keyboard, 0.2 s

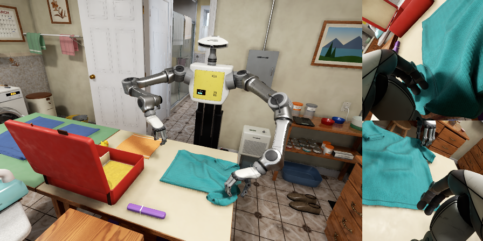R -103 543 949, 0 100 0, 66 0 -75, 49, tips 13 18 134, 25 83 135, 7 83 135, -11 43 71. L 284 648 671, -17 97 -20, 99 16 -5, 49, tips 13 -18 134, 25 -83 135, 7 -83 135, -11 -83 131. Base. Camera 1497, 2 40 92, 100 -4 0

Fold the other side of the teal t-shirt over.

L> r9 s1
